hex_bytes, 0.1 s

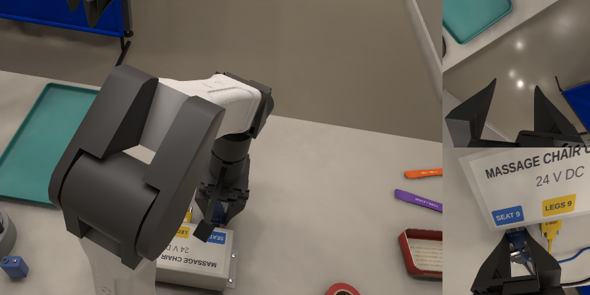R 55 591 327, -1 100 1, -99 -1 13, 32. L -261 500 773, 6 100 5, -69 0 72, 75. Camera 628, 8 77 64, 99 -11 0

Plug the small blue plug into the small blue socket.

80B8018078077FA80BB4D800800800800800800000
